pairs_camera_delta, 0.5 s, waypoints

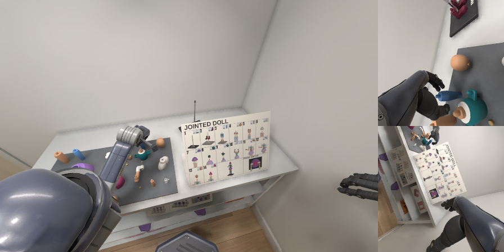R 456 200 307, 27 55 79, -62 -53 57, 96, tips 15 -12 123, 21 106 124, 4 106 125, -13 107 122, -28 104 102. L -265 85 694, -44 55 70, -30 65 -70, 39, tips 15 -20 124, 24 -74 125, 7 -75 126, -10 -40 66, -22 -39 60. Base. Camera 609, 0 -74 -68

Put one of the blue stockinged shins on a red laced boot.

R: position x=+0 y=+0 z=+0 | L: position x=+1 y=+2 z=+3 rotation rx=+0.0 ry=+0.0 rz=+0.0 grip=-9 thumb thumb_x=+0 thumb_y=-5 thumb_z=+0 index index_x=+0 index_y=+5 index_z=+0 middle middle_x=+0 middle_y=+5 middle_z=+0 ring ring_x=+0 ring_y=+0 ring_z=+0 little little_x=+0 little_y=+0 little_z=+0 | base forward=+0 left=+0 turn_left=+0.0
